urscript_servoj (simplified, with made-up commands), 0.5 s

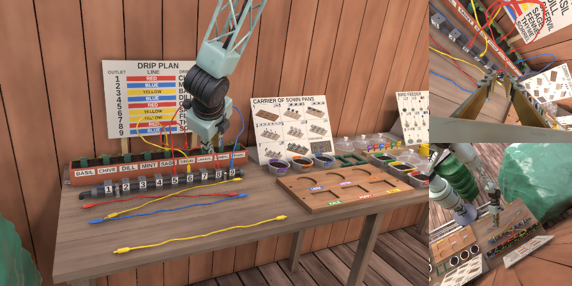R joints 48 47 111 -84 39 85, 409 -740 190, -31 -59 -75, -74 -35 58, 24. Torso joints 266. Base. Camera 774 166 602, -35 -85 -38, -93 36 6
servoj([0.8403, 0.8261, 1.9314, -1.4670, 0.6796, 1.4893])
rq_move(221)
set_torso([0.266])
set_base([0.000, 0.000, 0.0000])

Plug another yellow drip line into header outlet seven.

servoj([0.7877, 0.8680, 1.9107, -1.2254, 0.8103, 1.0159])
set_base([0.000, 0.000, 0.0001])
